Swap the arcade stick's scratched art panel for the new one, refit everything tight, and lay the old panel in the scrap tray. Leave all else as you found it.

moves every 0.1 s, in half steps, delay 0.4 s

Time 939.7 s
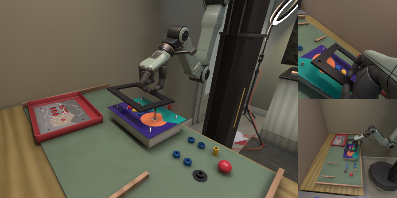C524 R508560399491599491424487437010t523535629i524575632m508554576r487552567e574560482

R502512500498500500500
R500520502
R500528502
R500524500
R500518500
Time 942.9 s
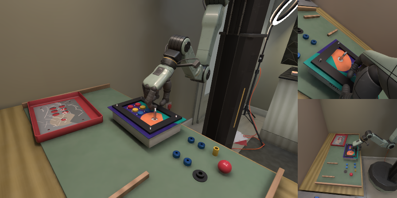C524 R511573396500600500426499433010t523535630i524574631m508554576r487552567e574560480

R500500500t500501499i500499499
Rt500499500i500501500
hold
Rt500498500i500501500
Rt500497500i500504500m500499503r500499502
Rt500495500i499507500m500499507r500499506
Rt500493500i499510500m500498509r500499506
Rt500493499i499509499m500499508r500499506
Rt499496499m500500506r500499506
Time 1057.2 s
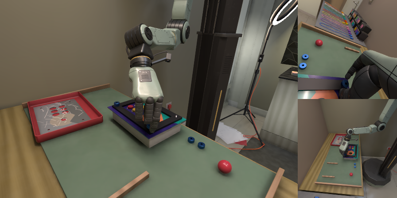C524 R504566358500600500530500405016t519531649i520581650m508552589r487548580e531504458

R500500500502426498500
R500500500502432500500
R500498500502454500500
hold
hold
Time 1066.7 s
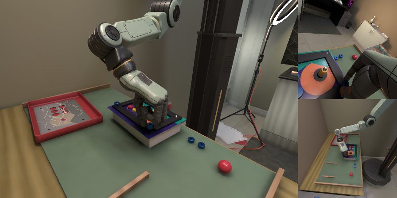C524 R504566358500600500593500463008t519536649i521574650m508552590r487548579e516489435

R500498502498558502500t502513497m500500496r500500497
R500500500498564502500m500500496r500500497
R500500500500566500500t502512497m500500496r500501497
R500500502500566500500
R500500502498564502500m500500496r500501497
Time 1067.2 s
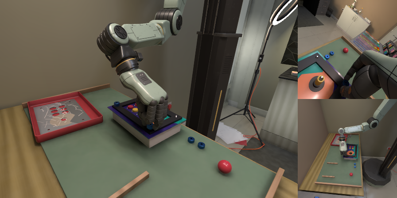C524 R503566358500600500566500425006t519538648i521573650m508552583r487548574e523498448

R500500500498562502500
R500500500500560500500m500500497r500501497
R500500502500556500500
R500500502500554502500m500501498r500501498
R500500500500552502500
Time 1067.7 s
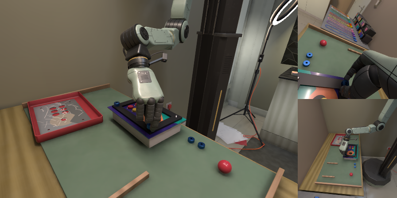C524 R503566358500600500516500401006t519538648i521573650m508552579r487550570e535506462

R500500500500552502500
R500500502500552500500
R500500500500552500500
R500500500500554500500
R500500500500554502500
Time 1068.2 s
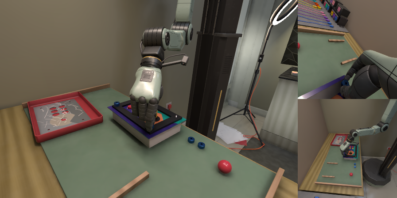C524 R503566358500600500460500408006t519538648i521574650m508553576r487551567e541508468

R500500500500556502500
R500500500502558500500
R500500500502562500500
R500500500500564500500
R500500500500566500500
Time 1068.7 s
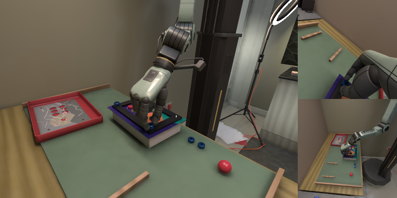C524 R503566358500600499422499437006t520538648i521573650m508553576r487551567e543507465

R500500500502566500500
R500500500502566500500t503512497m500501500r499501500
R500500500500566500500
R500498500500566500500
R500498500502566498500
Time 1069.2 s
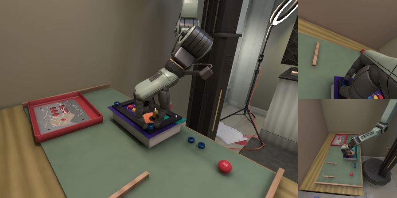C524 R503566358500600500400500494006t520538648i521573650m508553576r487551567e544502449

R500500500502560498500
R500500500502546500500
R500498500500530500500
hold
hold
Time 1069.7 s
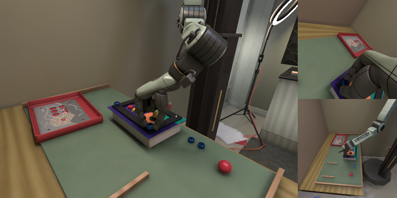C524 R504567358500600500415500553007t521538649i521573650m508554576r486552567e542491429

hold
Rt501510498i501491498
R500500500500496500500t500503499i500497499
R500500500500488500500t500499500i500501500
R500500500500478500500
R500500500500458500500t500499500
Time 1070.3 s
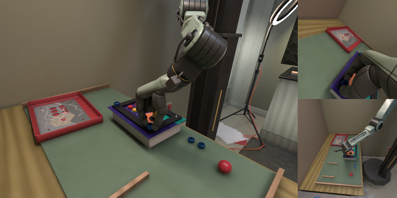C524 R504566358500600500423500564007t521538649i521573650m508554576r486552567e541487424

R500500500500440500500t500499500i500501500
R500500502500428500500t500497500i500502500
R500500502500422500500t500497500i500503500
R500500502498422500500i500502500m500500501r500500501
R500500500498424500500m500499506r500498505
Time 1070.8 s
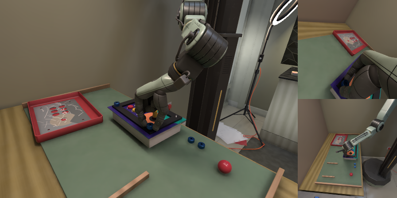C524 R503566358500600500407500537010t521536649i521576650m508554576r486552567e543495435

R500502500498428500500t499500500i499500500m500498509r501497508
R500502500498432500500m500499509r501497508
R500500502498438500500t499500500i499501500m500501505r500499507
R500500500498442500500m500500503
R500500500498444498500m500500503r500500503
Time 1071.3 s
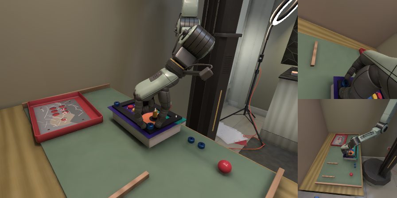C524 R504566358500600501406500465013t520534649i521578650m508553581r486550572e544505457

R500500500498446498500
R498500500498448500500m500500502
R498500500500448500500
R500500500500448498500
R500500500500448498500
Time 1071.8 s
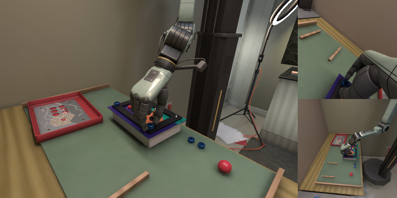C524 R504566358500600501436500423013t519534649i520579650m508552588r486548579e543508467

R500502500500448500500
R500500500500448500500
R500500500500448498500
R498500500500446498500
R498500500500442500500
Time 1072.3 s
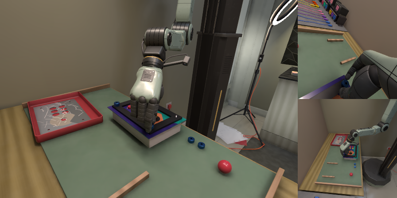C524 R504566358499600500486500401013t519534649i520579650m508552589r487548579e539507466

R498500500500436500500
R500500500500434498500
R500500500502430498500
R500500500502424500500
R498498500500422500500
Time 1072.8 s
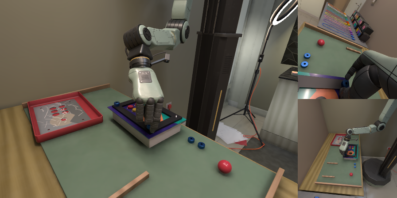C524 R504566358499600500534500406013t519534649i520579650m508552589r487548579e531504457

R498500502502426500500
R500500502502438500500
R500498500502464500500
hold
hold
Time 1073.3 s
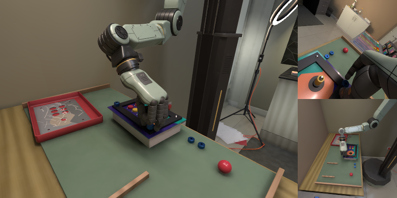C524 R503567358500600499590500457013t519534649i520579650m508552589r487548579e518492438

hold
Rt500502500i500498500
Rt500505500i501494500
R500500500500502500500t500505500
R500500502500506500500t500505500i501494500
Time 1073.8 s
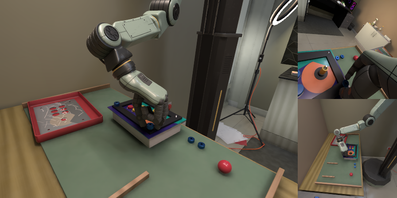C524 R503566358500600500596500472013t519534649i520579650m508552589r487548579e515487432

R500500502500510500500t500502499i500497499
R500500500500512500500t501506498i501493498m500500499r500500499
R500500500500520500500t502511496i502489496m500500496r500500496
R500500500500530500500t502513496i502487496
R500500500500542500500m500500496r500500496
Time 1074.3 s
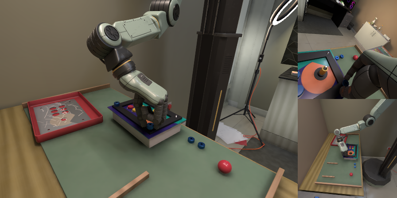C524 R503566358500600500595500469008t519537649i521575651m508552589r487548579e516488434

R500500502500550500500m500500496r500500497
R500500502498558500500m500500496r500500497
R500500500498564502500t502512497m500500496r500501497
R500500500500566502500m500500496r500501497
R500500500500566500500
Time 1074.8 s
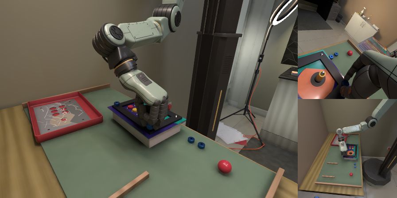C524 R504567358500600501579500439006t519538648i521574650m508553584r487548574e521496444

R500500502498564500500m500500497r500501497
R500500502498562502500
R500500500500560502500m500501498r500501498
R500500500500556500500
R500500500500554500500m500501499r500502499
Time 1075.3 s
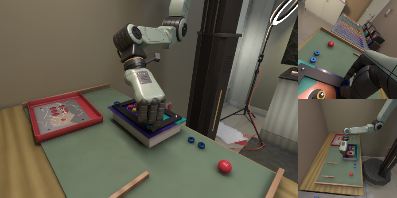C524 R504566358500600500528500404006t519538648i521574650m509553578r487550570e533505460

R500500502500554500500
R500500502500552502500
R500500500500552502500
R500500500500552500500
R500500502500552500500
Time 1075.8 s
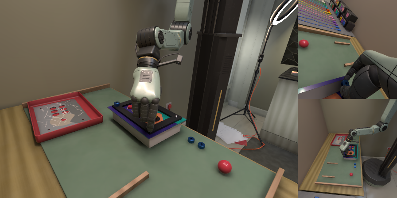C524 R503566358501600500473500404007t520538648i521574650m509554576r487552568e540508467

R500500500500554500500
R500500500502556500500
R500500502502558500500
R500500500500562500500
R500500500500564500500
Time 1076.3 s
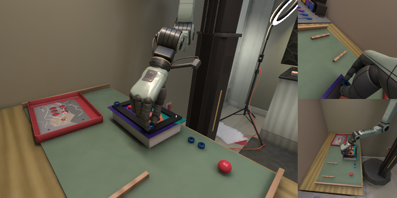C524 R503567358500600500434500425007t520538648i521574650m509554576r487552568e543508466

R500500500502566500500
R500500500502566500500
R500500500502566500500
R500500500502566500500
R500500502502566500500
